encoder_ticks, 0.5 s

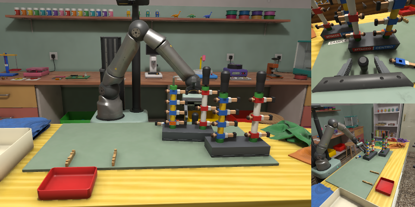R joints -49 29 26 113 -82 66 -47, 380 421 58, 81 -9 -58, -11 -99 0, 67. Torso joints 321. Base. Camera 1364 186 393, -96 6 -27, 6 100 1
1494,2377,2349,3330,1116,2801,1508,67,321,0,0,2048

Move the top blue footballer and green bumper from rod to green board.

1555,2229,2367,3333,1213,2778,1347,103,321,0,0,2048
